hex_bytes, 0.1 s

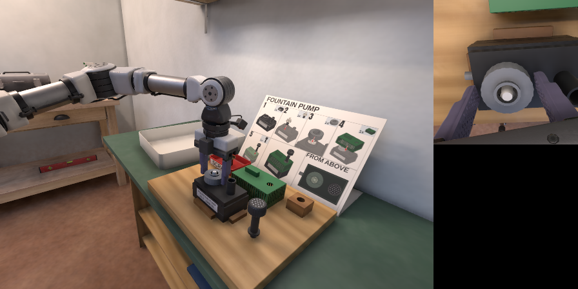R 5 300 493, 0 100 0, 75 0 -66, 65. Base. Camera 1259, 2 39 92, 100 -4 0

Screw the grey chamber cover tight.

800800800805809604679800800800
